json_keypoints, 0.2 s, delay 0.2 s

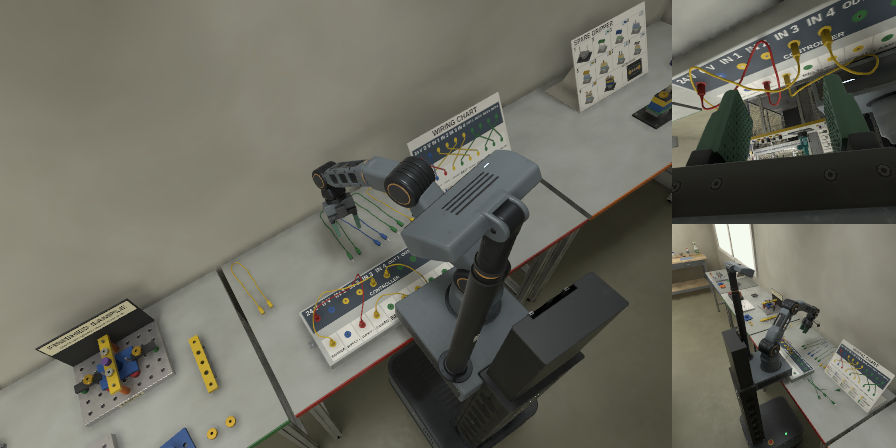R 458 182 195, -52 3 -85, -22 -97 10, 60. Base. Camera -258 479 1287, 55 -20 -81, -51 -85 -13
{"arm": {"points": [520.1, 177.4, 297.8, 466.7, 220.2, 191.5, 449.0, 142.9, 199.2]}, "base": [0.0, 0.0, 0.000]}

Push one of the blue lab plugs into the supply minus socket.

{"arm": {"points": [522.4, 169.8, 285.0, 480.4, 192.4, 167.9, 442.3, 128.5, 196.3]}, "base": [-0.1, 0.0, 0.000]}
